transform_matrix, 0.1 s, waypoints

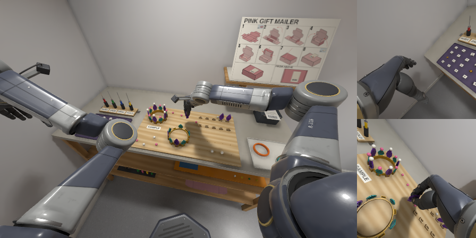R 592 -185 140, 4 2 -100, 100 -5 4, 0, tips 15 39 124, 24 52 126, 6 54 125, -10 41 57, -21 40 52. L 535 404 280, 0 0 -100, -64 -77 0, 96, tips 15 12 123, 21 -106 124, 4 -106 125, -13 -107 122, -28 -104 102. Base. Camera 113 -19 594, 68 -16 -71, -23 -97 0
right matrix: 0.046 0.998 0.041 0.592 0.999 -0.047 0.016 -0.185 0.018 0.040 -0.999 0.140; gripper: 0.000; thumb: 0.015 0.039 0.124; index: 0.024 0.052 0.126; middle: 0.006 0.054 0.125; ring: -0.010 0.041 0.057; little: -0.021 0.040 0.052
left matrix: 0.766 -0.643 -0.004 0.535 -0.643 -0.766 0.005 0.404 -0.006 -0.001 -1.000 0.280; gripper: 0.096; thumb: 0.015 0.012 0.123; index: 0.021 -0.106 0.124; middle: 0.004 -0.106 0.125; ring: -0.013 -0.107 0.122; little: -0.028 -0.104 0.102
base: 0.000 0.000 0.000

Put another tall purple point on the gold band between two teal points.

right matrix: -0.022 0.999 0.046 0.584 0.999 0.021 0.024 -0.114 0.023 0.046 -0.999 0.113; gripper: 0.001; thumb: 0.017 0.056 0.118; index: 0.021 0.042 0.122; middle: 0.005 0.047 0.121; ring: -0.011 0.042 0.056; little: -0.021 0.040 0.051
left matrix: 0.766 -0.643 -0.004 0.535 -0.643 -0.766 0.005 0.403 -0.006 -0.001 -1.000 0.279
base: 0.000 -0.001 0.000
